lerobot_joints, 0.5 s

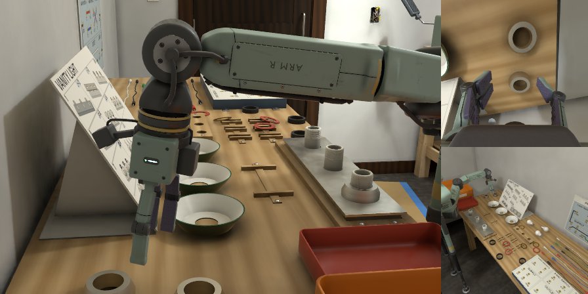R joints -53 107 92 62 73 88 13, 853 214 935, 14 -3 -99, 38 92 2, 85. Torso joints 603. Base. Camera 917 809 1253, -24 -92 -31, -97 25 1
{"j1.pos": -52.6, "j2.pos": 107.4, "j3.pos": 91.8, "j4.pos": 62.1, "j5.pos": 73.2, "j6.pos": 88.5, "j7.pos": 12.6, "grip.pos": 71, "t1.pos": 602.6, "forward.pos": 0.0, "left.pos": 0.0, "turn_left.pos": 0.0}

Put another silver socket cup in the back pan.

{"j1.pos": -43.2, "j2.pos": 104.3, "j3.pos": 94.8, "j4.pos": 47.0, "j5.pos": 75.1, "j6.pos": 86.4, "j7.pos": 5.9, "grip.pos": 71, "t1.pos": 602.6, "forward.pos": -0.1, "left.pos": 0.0, "turn_left.pos": 0.0}
